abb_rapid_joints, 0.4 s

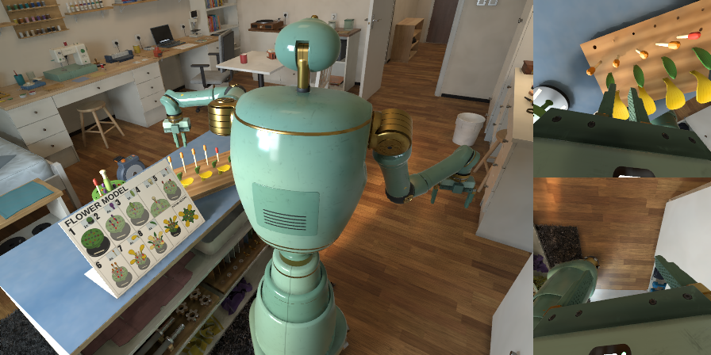R joints 25 11 48 85 39 -134 -2, 350 -558 43, 0 -1 -100, 0 -100 1, 110. L joints 86 11 97 90 -50 -103 -50, 309 595 202, -1 0 -100, 33 -94 0, 23. Torso joints 378. Base. Camera -783 -187 876, 78 27 -57, 29 -95 -5
T_ROB_R: MoveAbsJ [25.5,10.6,48.0,85.2,39.4,-133.5,-1.5], vmax, fine, tool0;
T_ROB_R: g_MoveTo 110.0;
T_ROB_L: MoveAbsJ [85.7,10.7,96.9,89.6,-49.5,-103.3,-49.7], vmax, fine, tool0;
T_ROB_L: g_MoveTo 22.7;
Set_torso [378.5];
Set_base [0.0,0.0,0.0];

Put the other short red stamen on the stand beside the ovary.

T_ROB_L: MoveAbsJ [85.9,1.7,98.1,80.4,-52.4,-98.7,-34.0], vmax, fine, tool0;
